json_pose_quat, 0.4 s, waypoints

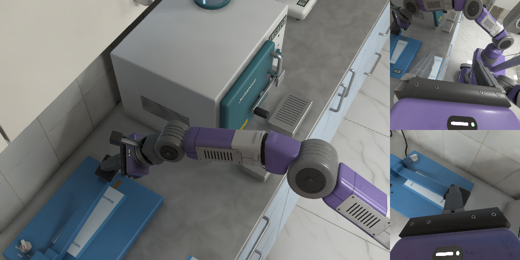R 772 -21 153, 72 31 -62, 57 -78 27, 0. L 334 198 391, 11 -80 -59, -99 -13 -2, 94. Camera 235 365 1144, 33 -48 -81, -85 -53 -4
{"right": {"position": [0.772, -0.021, 0.153], "rotation": [0.014, -0.835, -0.333, -0.438], "gripper": 0.000}, "left": {"position": [0.334, 0.198, 0.391], "rotation": [0.294, 0.668, -0.590, 0.346], "gripper": 0.094}}

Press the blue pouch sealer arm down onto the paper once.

{"right": {"position": [0.772, -0.032, 0.077], "rotation": [0.012, -0.840, -0.335, -0.427]}, "left": {"position": [0.335, 0.198, 0.391], "rotation": [0.294, 0.668, -0.590, 0.345]}}
